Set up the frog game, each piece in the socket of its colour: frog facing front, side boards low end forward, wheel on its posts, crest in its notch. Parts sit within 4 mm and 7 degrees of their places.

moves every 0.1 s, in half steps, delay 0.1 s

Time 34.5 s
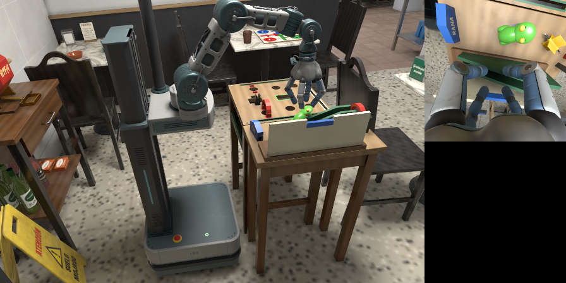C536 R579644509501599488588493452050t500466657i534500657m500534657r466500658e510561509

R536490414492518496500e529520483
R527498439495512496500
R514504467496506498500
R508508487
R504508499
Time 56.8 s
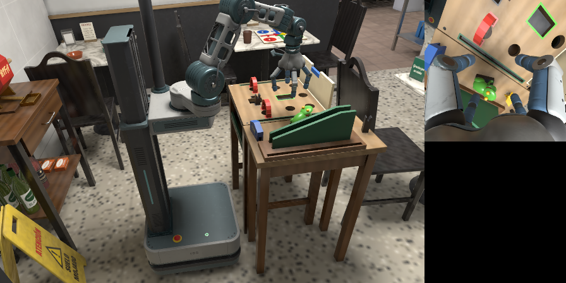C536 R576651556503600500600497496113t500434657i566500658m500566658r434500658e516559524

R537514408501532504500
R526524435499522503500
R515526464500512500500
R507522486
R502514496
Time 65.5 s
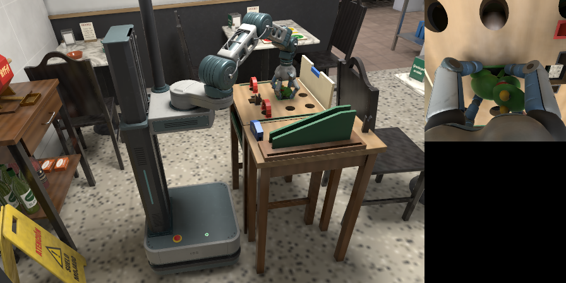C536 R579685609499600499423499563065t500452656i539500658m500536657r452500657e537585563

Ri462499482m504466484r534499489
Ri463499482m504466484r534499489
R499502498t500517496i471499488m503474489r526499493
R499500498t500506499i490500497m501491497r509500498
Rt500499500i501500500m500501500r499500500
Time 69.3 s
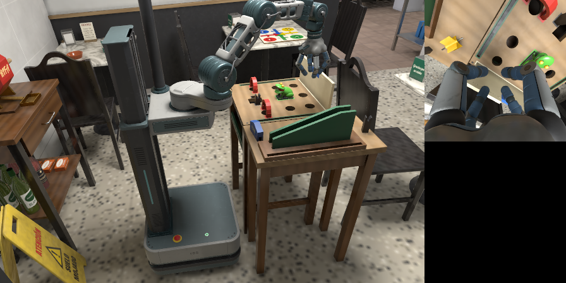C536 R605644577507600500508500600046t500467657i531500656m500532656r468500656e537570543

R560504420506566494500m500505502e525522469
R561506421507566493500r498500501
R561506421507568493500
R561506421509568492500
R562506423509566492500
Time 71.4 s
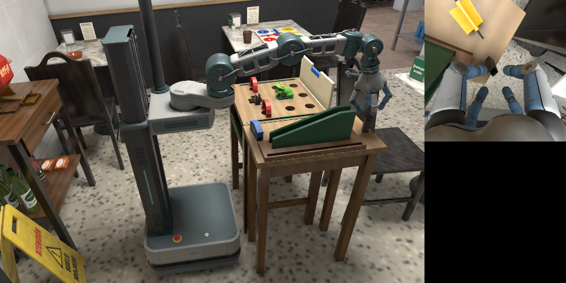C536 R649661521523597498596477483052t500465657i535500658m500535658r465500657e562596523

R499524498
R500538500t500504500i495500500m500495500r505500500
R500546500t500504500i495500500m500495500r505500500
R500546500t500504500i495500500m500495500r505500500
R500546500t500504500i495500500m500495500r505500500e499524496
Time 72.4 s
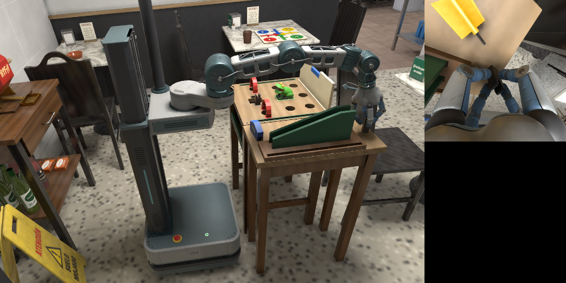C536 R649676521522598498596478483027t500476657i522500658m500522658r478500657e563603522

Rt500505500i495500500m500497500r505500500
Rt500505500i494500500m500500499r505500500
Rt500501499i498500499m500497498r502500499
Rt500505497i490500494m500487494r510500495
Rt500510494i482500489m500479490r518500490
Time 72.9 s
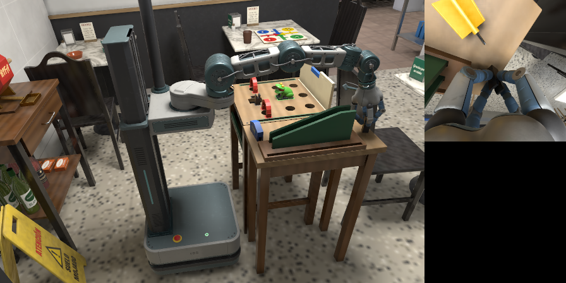C536 R649676521522598498596478483022t500480658i518500658m500521658r482500658e563603522

Rt500514493i477500487m500475487r522500487
R498488501m500477487
R497466502m500477488
R482444517500498500500i479500488
R459430536500496500500
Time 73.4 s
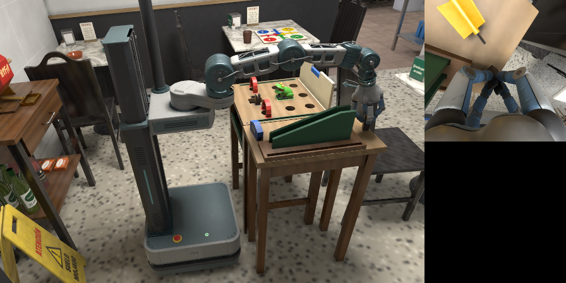C536 R648672521522598498596478483019t500481657i517500657m500518657r483500657e562601522

R435434557500494500500
R419450570500494500500e429426509
R409470580500492500500e424440512
R405484582501492502500
R405490585501492502500
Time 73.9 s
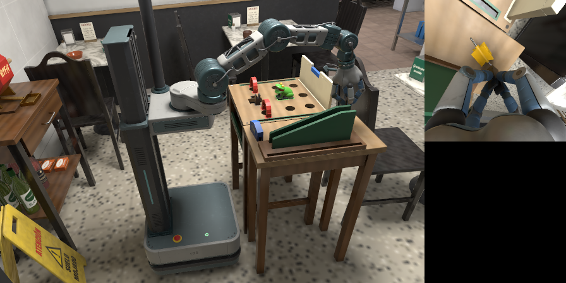C536 R629660538523597499597477489019t500481657i517500657m500518657r483500657e547583523

R405496585501492502500
R405502585501492502500
R405504582501492502500
R407504583501492502500
R407504583501492502500
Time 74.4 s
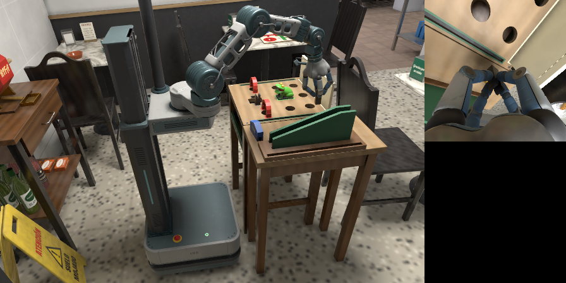C536 R604660559523597501597477495019t500481657i517500657m500518657r483500657e530572529

R405504582498492501500e451484530
R405504582498492501500e449488529
R407504583501492502500
R407504583501492502500
R407504583501492502500
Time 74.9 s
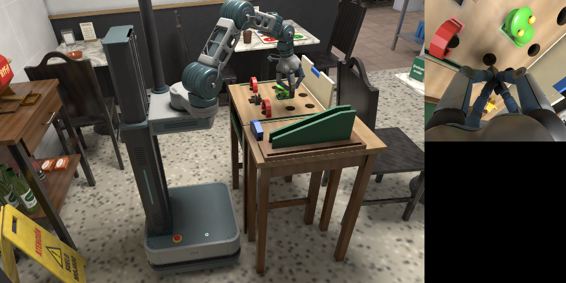C536 R579661581523597503597477502019t500481657i517500657m500518657r483500657e516567536

R404506583500492500500
R405510582500494500500
R407512581498492501500
R410516581499492503500
R414522576501492502500
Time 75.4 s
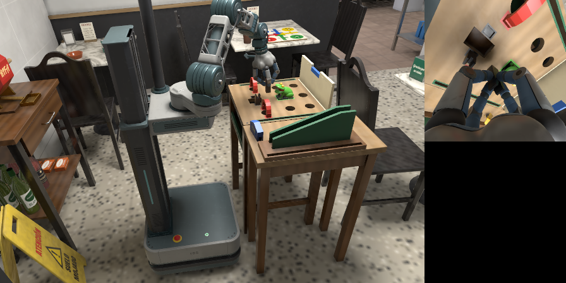C536 R554664602522597504597477509019t500481657i517500657m500518657r483500657e507565546

R428530562
R452534539500496500500e497506538
R474532522e504502528
R491522508e505502516
R498512501
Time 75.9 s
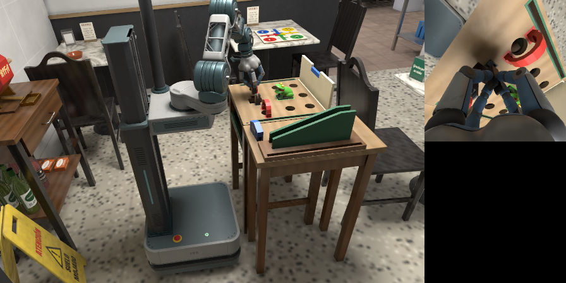C536 R540672614522597505597478513019t500481657i517500657m500518657r483500657e504567556

hold
hold
hold
hold
hold
R502510499499500503500
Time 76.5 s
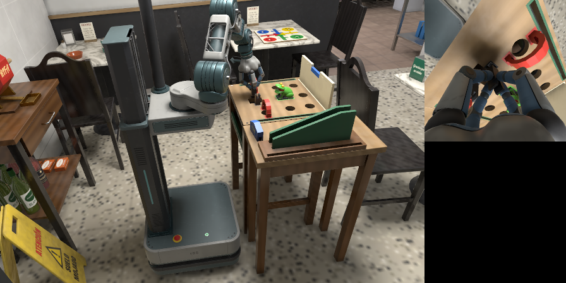C536 R540673614522597505597478513019t500481657i517500657m500518657r483500657e505568557

R503520498497500507500
R503526498
R502528499499500503500
R500526500
R500522500
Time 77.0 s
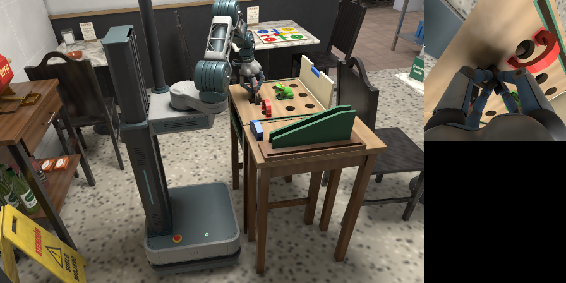C536 R541679614519598504597481513019t500481657i517500657m500518657r483500657e507570559

R500512500
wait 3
Rt500507497i489500494m500488494r511500494
Rt500499500i501500500m500499500r501500500
Rt500498500i502500500m500502500r498500500
Rt500496500i504500500m500504500r496500500
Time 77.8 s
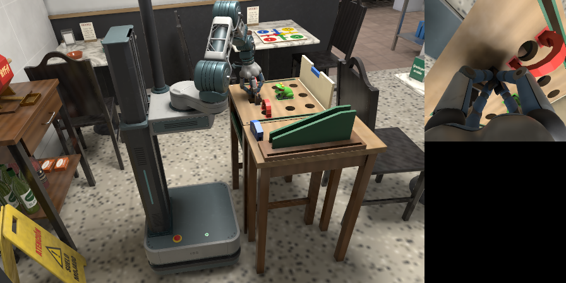C536 R541681614519598504597481513021t500479657i518500657m500520658r482500657e507572560

R500500500t500493500i509500499m500508499r491500499
R500496500t500493501i509500500m500508500r491500500
R500476500t500497501i506500500m500505500
R500456500
R500442500r499500500
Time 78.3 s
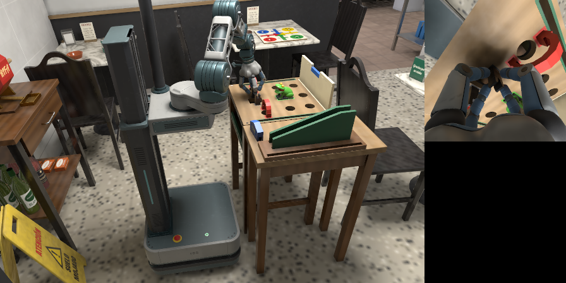C536 R541678614519598504597481513037t500472658i527500657m500528658r473500657e507571559

R500446500
R500466500
hold
R502498499
hold
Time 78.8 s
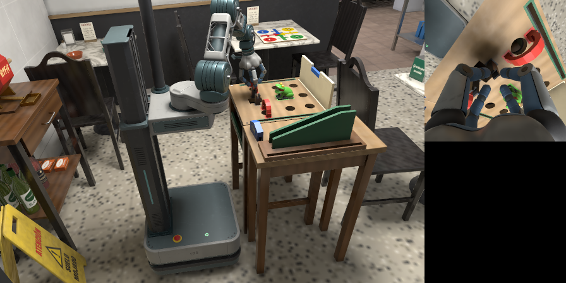C536 R541669614519598504597481513036t500473658i527500657m500528658r472500657e506566556

hold
R506484487502502499500t500493500i507500500m500506500r494500500
R513466470502506499500
R527458439502512499500
R539458414503518498500
R548464394504522499500
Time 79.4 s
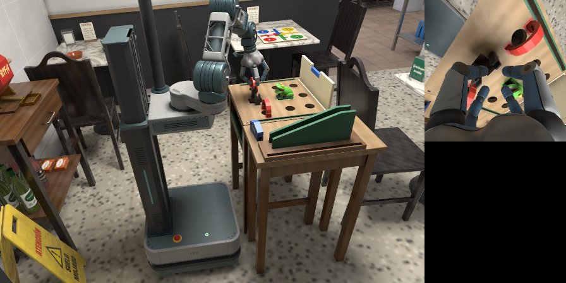C536 R544663607520598504598480508047t500467658i533500657m500533658r467500657e505562549

R550466388504524499500
R554472385503526498500e481484428
R554474385505524497500
R551476385505524497500
R553478384503524498500
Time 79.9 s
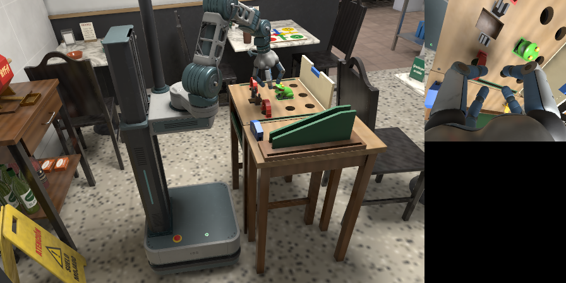C536 R558655579522597504597479486049t500466658i534500657m500534658r467500657e501556529

R554480385503526498500
R553478384505526497500
R553478384505524497500
R553480384505524497500
R555480384505524497500
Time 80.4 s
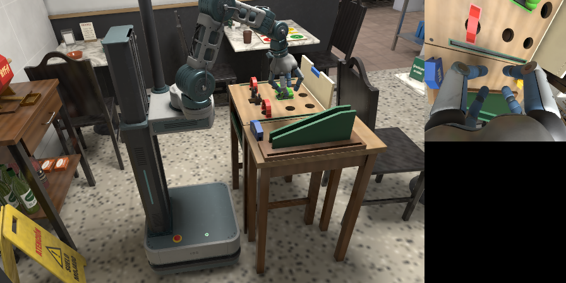C536 R572649548525597504591478464049t500466658i534500657m500534658r467500657e499554515

R554480385508524497500e507508460
R552484386508524497500e510516460
R548488391505524497500
R538494412503518498500
R529500438503512498500
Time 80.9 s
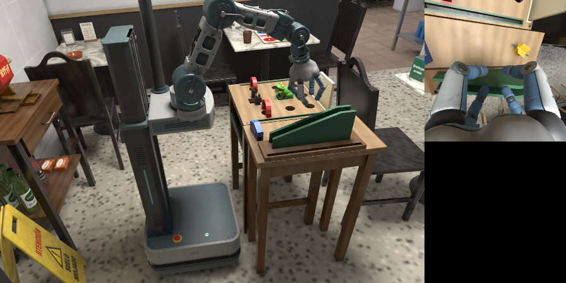C536 R586645518528596504580479444049t500466658i534500657m500534658r467500657e501556505

R517506465502508499500
R507508486
R502506499
R501502502499500498500
hold
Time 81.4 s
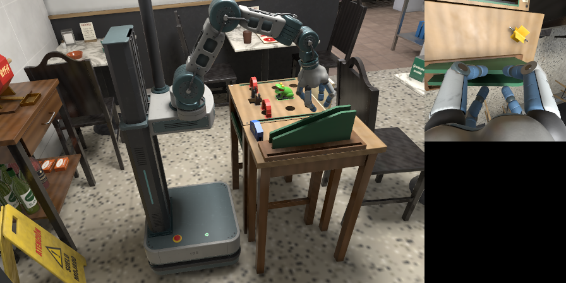C536 R590646509529596504576479439049t500466658i534500657m500534658r467500657e504558502

hold
R497512499t500506500i496500500m500495500r504500500
R497524499502500499500
R497538499t500506500i496500500m500495500r504500500
R499544498t500506500i496500500m500495500r504500500
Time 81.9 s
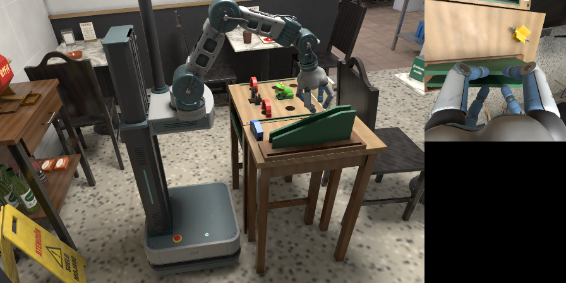C536 R590648509530595504576479439041t500470658i532500657m500531658r469500657e504558502

R500546500t500506500i496500500m500495500r504500500
R500544500t500506500i496500500m500495500r504500500
R500536500t500506500i496500500m500495500r504500500
R500524500t500506500i496500500m500495500r504500500
R500512500t500506500i496500500m500495500r504500500
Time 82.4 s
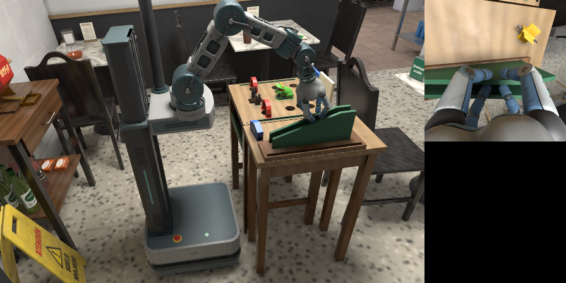C536 R590659509530595504576479439026t500479658i526500657m500524658r474500657e508561503

Rt500501499i496500500m500497499r504500500
Rt500500499i496500500m500500499r504500500
Ri496500500r499500500
Ri496500500r499500500
Ri496500500
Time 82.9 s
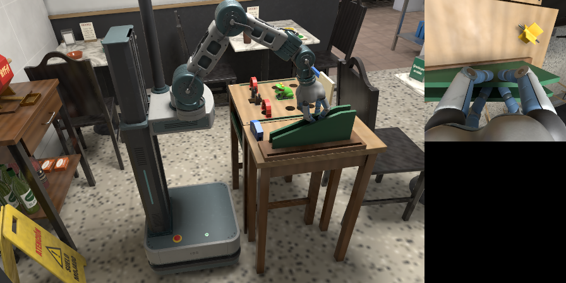C536 R590661509530595504576479439022t500481658i520500657m500522657r478500658e509561503

Ri495500500
Rt500504498i494500497m500493497r507500497
R500498500t500513494i482500490m500481491r520500490
R500488500t500520489i472500481m500470482r531500482
R500470500t500520488i470500479m500469480r532500480
R499450503r530500481
R499436506m500470481
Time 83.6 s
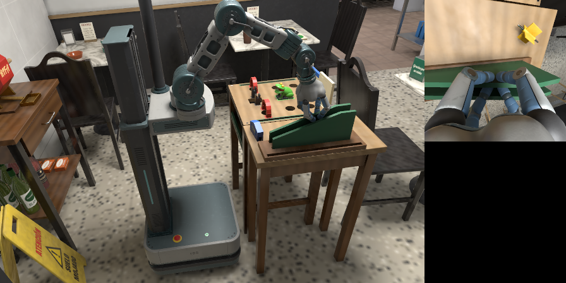C536 R590658509530595504576479439016t500485656i516500656m500519656r481500656e508561503

R498426526
R493420555
R490430586
R488450609
R487474621e500496540
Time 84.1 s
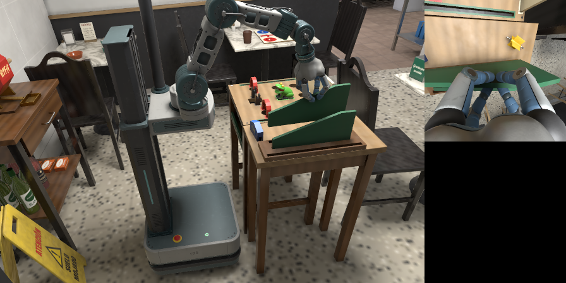C536 R588640520530595504576479439015t500485656i516500656m500519656r481500656e501555506

R486490624e508504545
R485498625e515508548
R485498625
R486500627
R485500625
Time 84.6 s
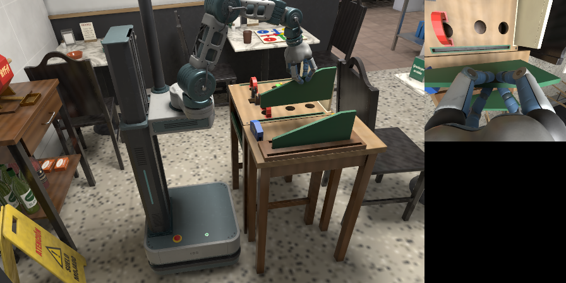C536 R584637552530595504576479439015t500485656i515500656m500519656r481500656e503555518

R485500625
R485500625
R485500625
R485500625
R485500625
